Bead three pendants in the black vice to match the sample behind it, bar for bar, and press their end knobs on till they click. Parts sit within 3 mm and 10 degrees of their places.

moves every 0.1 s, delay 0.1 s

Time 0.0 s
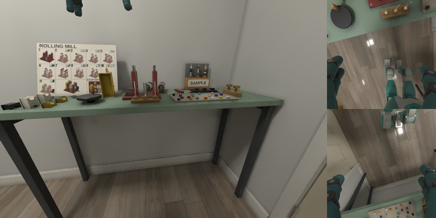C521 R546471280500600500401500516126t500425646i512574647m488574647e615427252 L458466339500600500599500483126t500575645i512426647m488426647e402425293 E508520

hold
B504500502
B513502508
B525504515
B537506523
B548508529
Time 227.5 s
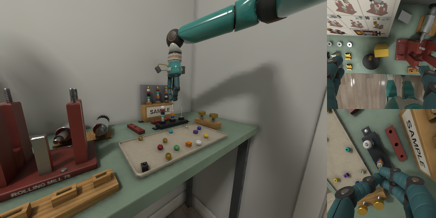C511 R512511371499600500481500598000t500493645i512504646m488503647e576445331 L395467282500600501583500555126t500575645i512426647m488426647e385426210 E466510

R499499494500505500500t500499500i500502500m500502500
R498499488500511500500t500495500i500507500m500507500
R497500483500515500500t500492501i500510501m500511500
R497502480500518500500t500492500i500509500m500510500e504496497
R497504480500519500500t500495500e504496497
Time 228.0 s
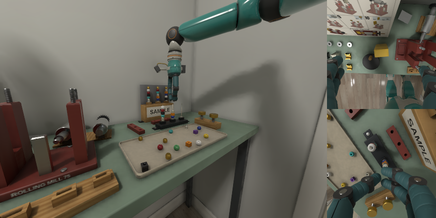C511 R511511364500600500502500600008t500487645i512512647m488512646e578444330 L395467282500600501583500555126t500575645i512426647m488426647e385427210 E466510

R497506480500519500500t500498500e503498498
R497509481500519500500i500501500e503498498
R497510482500519500500e502500499
R497511482500519500500
R497513483499519500500
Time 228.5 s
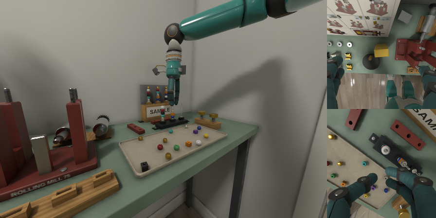C511 R509515355500600501534499594013t500484645i512515646m488515647e579444329 L395467282500600501583500555126t500575645i512426647m488426647e385427210 E466510

R497514485499519500500
R498515486500519500500
R498516487500519500500
R499517489500519500500
R499519492500519500500
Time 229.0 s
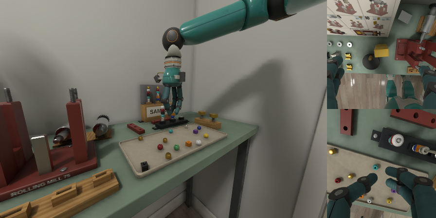C511 R508523347500600501565500576013t500484645i512515646m488515647e579445330 L395467282500600501583500555126t500575645i512426647m488426647e385426210 E466510

R499520493500518500500
R499518495500516500500e494502503
R499514498500513500500e495500502
R500507499500507500500
R500502500
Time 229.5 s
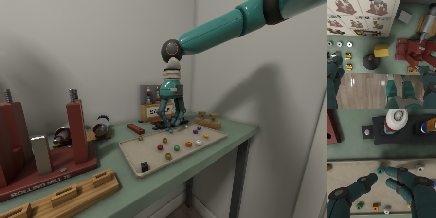C511 R508532345500600501584499555013t500484645i512515646m488515647e576447331 L395467282500600501584500555126t500575645i512426647m488426647e385427210 E466510

hold
R500500500500500500500
hold
hold
R499502499500496500500
R497505497499493500500
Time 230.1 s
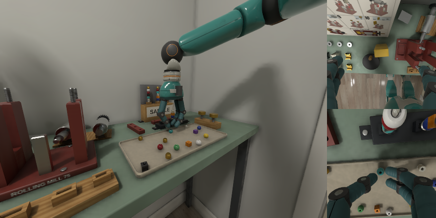C511 R507533344500600500582499557013t500484645i512515646m488515647e576447331 L395467282500600501583500555126t500575645i512426647m488426647e385426210 E466510

R498506498
R499506500
R500508500
R500509500
R500507500
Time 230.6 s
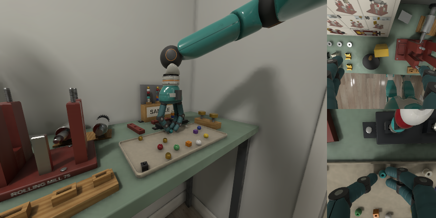C511 R507536344500600500581500559013t500484645i512515646m488515647e575448332 L395467282500600501583500555126t500575645i512426647m488426647e385426210 E466510

R500505500
R500503500
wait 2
Rt500504500i500496500m500495500
hold
Rt500504500i500496500
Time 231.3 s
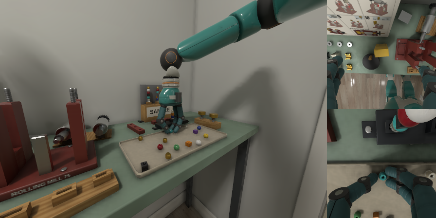C511 R507537344500600500581500559008t500487645i512512646m488511647e574448332 L394467282500600501583500555126t500575645i512426647m488426647e385426210 E466510

R501503500500500500500t500505500i500496500m500495500
Rt500499500i500496500m500495500
Rt500501500i500499500m500499500
Rt500504498i500498499m500498499
hold
R501503500t500506498i500498499m500498499
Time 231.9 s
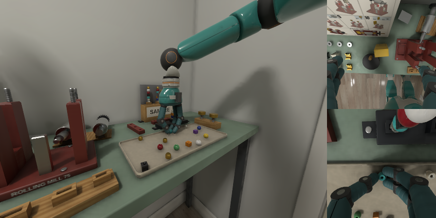C511 R507537344500600500581500559005t500488645i512510646m488510647e575448332 L394467282500600501583500555126t500575645i512426647m488426647e385426210 E466510

Rm500497499
hold
hold
R501500500
R501497500500499500500
R500491501500495500500
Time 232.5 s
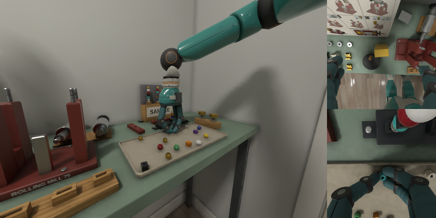C511 R507537344500600500581500559004t500489645i512510646m488510647e575448332 L394467282500600501583500555126t500575645i512426647m488426647e385426210 E466510

R500486501500490500500
R501482503500486500500
R501479506500483500500
R501479508500482500500
R502479509500482500500
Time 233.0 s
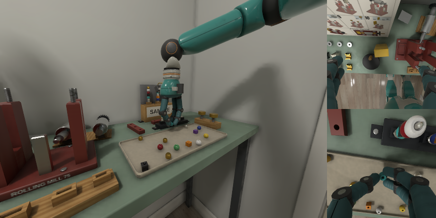C511 R507527346500600500562500579004t500489645i512510646m488510647e578446330 L395467282500600501583500555126t500575645i512426647m488426647e385426210 E466510

R502480511500483500500e503494497
R502481513500483500500e501492497
R503483515500482500500
R504485517500482500500
R504486518500482500500
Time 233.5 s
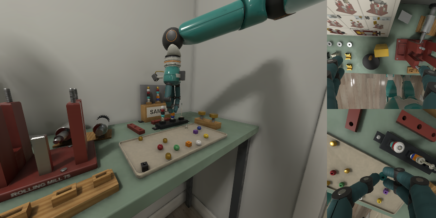C511 R509517354500600500532500595004t500489645i512510646m488510647e579444329 L394467282500600501583500555126t500575645i512426647m488426647e385426210 E466510

R503488519500482500500
R503490520500482500500
R504492521500482500500
R504493522501482500500
R505496522501482500500
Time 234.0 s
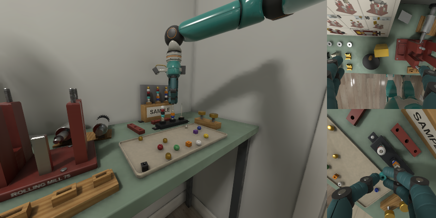C511 R511512365500600500499500600004t500489645i512510646m488510647e577444330 L395467282500600501583500555126t500575645i512426647m488426647e385426210 E466510

R504498519500484500500
R503500515500488500500
R501501509501493500500
Rt500503499i500496499
R500500500
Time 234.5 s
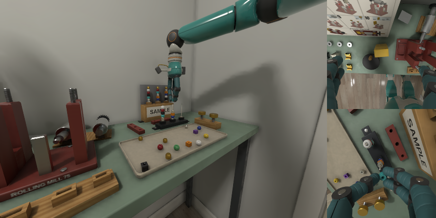C511 R512511372500600500480500598004t500489645i512510646m488510647e576445331 L395467282500600501583500555126t500575645i512426647m488426647e385426210 E466510

hold
R500501499
R498503496
R497506494499500499500
R498507496
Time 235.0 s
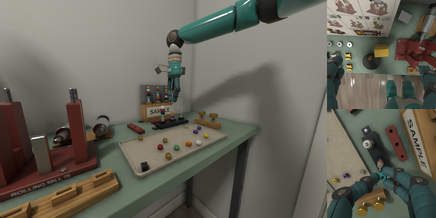C511 R512512370500600500480500598004t500488645i512510647m488510647e575446331 L395467282500600501583500555126t500575645i512426647m488426647e385426210 E466510

R499509498
R500514500
R500519500e498501501
R500516500e498501501
R500509500
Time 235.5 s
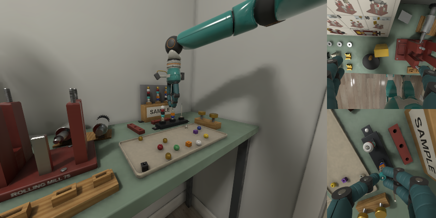C511 R511520370501600499480501598004t500488645i512510647m488510647e574447332 L395467282500600501584500555126t500575645i512426647m488426647e385426210 E466510

R500504500
hold
hold
Rt500503499i500498499m500498499
Rt500501500i500499500m500499500
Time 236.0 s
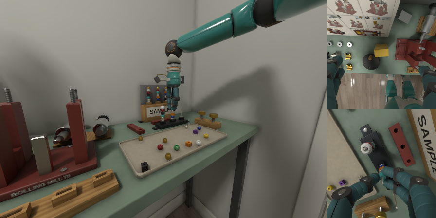C511 R511521370500600500480501598004t500488645i512510647m488510647e574447332 L395467282500600501583500555126t500575645i512426647m488426647e385426210 E466510

Rt500499500i500501500m500501500
Rt500498500i500502500m500502500
Rt500497500i500504500m500504500
Rt500497500
Ri500503500m500503500
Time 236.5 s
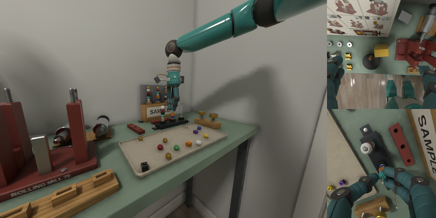C511 R511521370501600500480501598011t500485646i512513647m488513647e574447332 L395467282500600501583500555126t500575645i512426647m488426647e385426210 E466510

hold
hold
hold
R500497500
R500482500
R499469497
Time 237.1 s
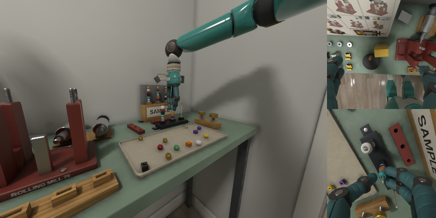C511 R511518370501600500480501598013t500484646i512515647m488514647e575447332 L395467282500600501583500555126t500575645i512426647m488426647e385426210 E466510

R495476479500496500500
R491493461500492500500
R488503453500491500500
R488506452500491500500e503495497
R489508453500491500500
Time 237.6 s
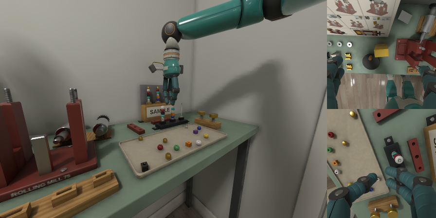C511 R506514348501600501466500594013t500484646i512515647m488514647e578444329 L394467282500600501583500555126t500575645i512426647m488426647e385426210 E466510

R489511453499491500500
R489514454499490500500
R489517456499490500500
R489522457499491500500
R491526462499492501500e480502506
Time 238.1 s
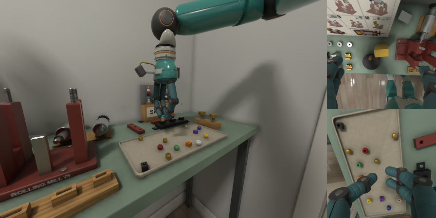C511 R500522326501600500452500588013t500484646i512515647m488514647e573444331 L394467282500600501583500555126t500575645i512426647m488426647e385426210 E466510

R493528471499492501500
R496525482500493500500
R498516491500496500500
R499505497
hold
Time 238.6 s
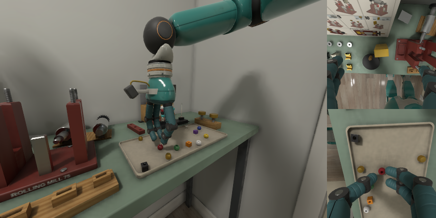C511 R498532317500600500443500582013t500484646i512515647m488514647e566446334 L395467282500600501584500555126t500575645i512426647m488426647e385426210 E466510

hold
R501505501
R501510501
R501511501
R500510500
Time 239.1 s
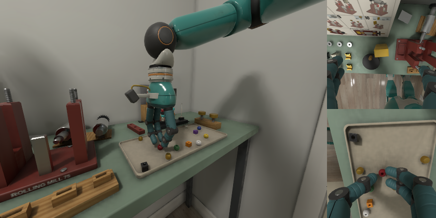C511 R499535317500600500443500582013t500484646i512515647m488514647e566448334 L395467282500600501583500555126t500575645i512426647m488426647e385426210 E466510

R500508500
R500505500
R500503500
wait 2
Rt500505500i500495500m500495500
hold
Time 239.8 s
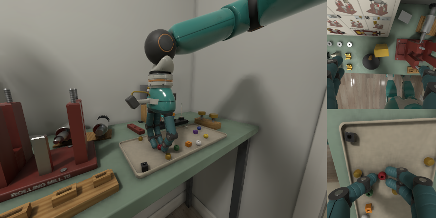C511 R499537317500600500443500582011t500485646i512513647m488513647e565449335 L395467282500600501583500555126t500575645i512426647m488426647e385426210 E466510

Rt500505500i500495500m500495500
Rt500506500i500495500m500495500
Rt500501500i500499500m500495500
Rt500502499i500498499m500499499
R500503501t500505497i500496498m500497498
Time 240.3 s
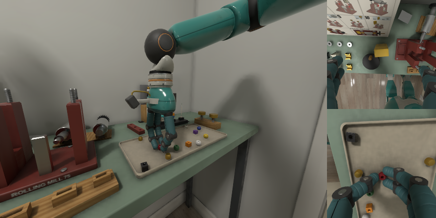C511 R499537317500600500443500582006t500487646i512510647m488509647e565449335 L394467282500600501583500555126t500575645i512426647m488426647e385427210 E466510

hold
Rt500506498
hold
hold
R500500501
R501495501
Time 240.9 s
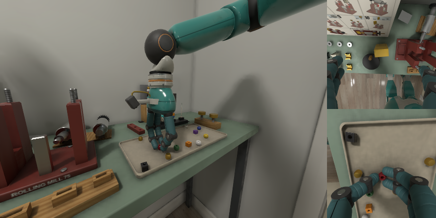C511 R499537317500600500443500582004t500488645i512510647m488509646e565449335 L394467282500600501583500555126t500575645i512426647m488426647e385426210 E466510

R501485505
R502475510
R504468519
R507467528
R508471535
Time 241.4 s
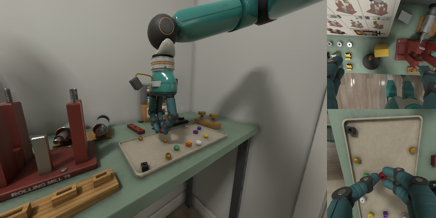C511 R501524325500600500443500583004t500488645i512510647m488509646e573445332 L395467282500600501584500555126t500575645i512426647m488426647e385426210 E466510

R509475540e515494493
R510480543e512495494
R510484544
R511488546
R510489546
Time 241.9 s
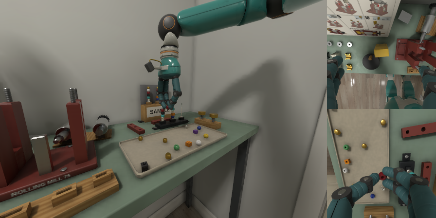C511 R506513348500600499443501582004t500488645i512510647m488509646e578444329 L395467282500600501583500555126t500575645i512426647m488426647e385426210 E466510

R511493546
R511496545
R509498540
R507500532
R504501518
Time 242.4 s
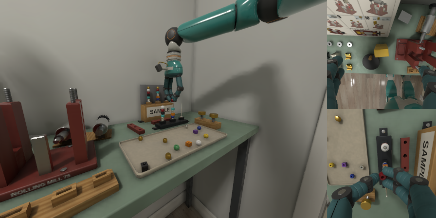C511 R512511372500600499443501582004t500488645i512510647m488509646e575446331 L394467282500600501583500555126t500575645i512426647m488426647e385426210 E466510

hold
hold
hold
R499503496
R498507493
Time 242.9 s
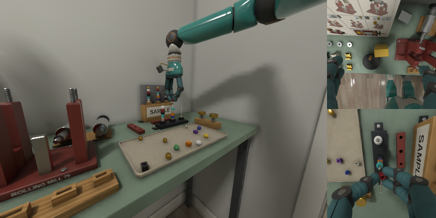C511 R512512371500600500443500582004t500488645i512510647m488509646e575446331 L395467282500600501583500555126t500575645i512426647m488426647e385426210 E466510

R498508494e501498499
R499508498
R499511500501500501500
R500514500
R500509500500500500500
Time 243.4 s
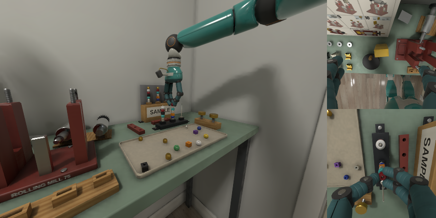C511 R511518370500600501443499582004t500488645i512510647m488509646e575447331 L395467282500600501584500555126t500575645i512426647m488426647e385426210 E466510

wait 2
Rt500503499i500497499m500498500
Rt500501500i500499500m500499500
Rt500499500i500501500m500501500
Rt500498500i500502500m500502500
Rt500497500i500504500m500504500
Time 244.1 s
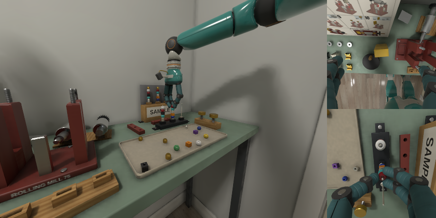C511 R511518370500600500443500582006t500487646i512511647m488510647e575447332 L395467282500600501583500555126t500575645i512426647m488426647e385426210 E466510

Rt500497500
hold
Rm500502500
Rm500502500
hold
R500498500
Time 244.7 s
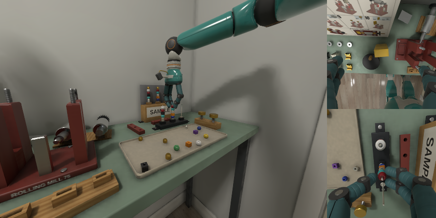C511 R511518370500600500443500582013t500484646i512514647m488514647e575447332 L395467282500600501583500555126t500575645i512426647m488426647e385426210 E466510

R500488500
R499479496500501500500
R494483478500504500500
R488494458500507500500
R485501449500508500500e504493496
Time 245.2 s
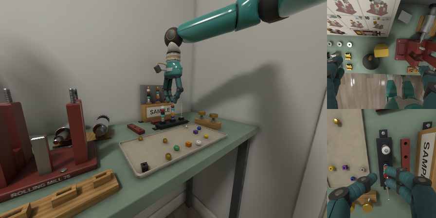C511 R508512361500600501448499586013t500484646i512514647m488514647e577445330 L395467282500600501583500555126t500575645i512426647m488426647e385426210 E466510

R485504448500508500500e500493497
R486506448499509500500e497495499
R485508448499509500500e493497502
R485509448499509500500e488495503
R485511449499509500500e483495504
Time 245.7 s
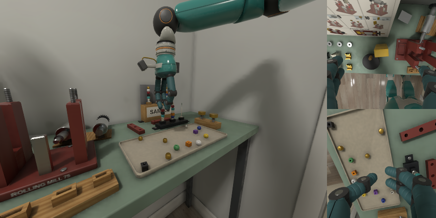C511 R500515332500600501463499593013t500484646i512514647m488514647e574441330 L395467282500600501584500555126t500575645i512426647m488426647e385426210 E466510

R486513450499509500500e478496505
R486515450499509501500e472496505
R486519452500508501500
R487523455500508500500
R490527464499508500500
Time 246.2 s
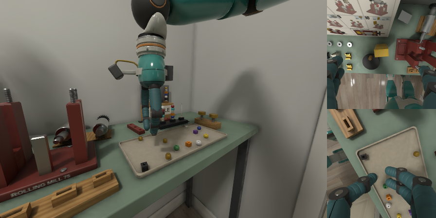C511 R492527303500600501479499598013t500484646i512514647m488514647e557440333 L394467282500600501583500555126t500575645i512426647m488426647e385426210 E466510

R492526475499507500500
R496517487
hold
hold
hold
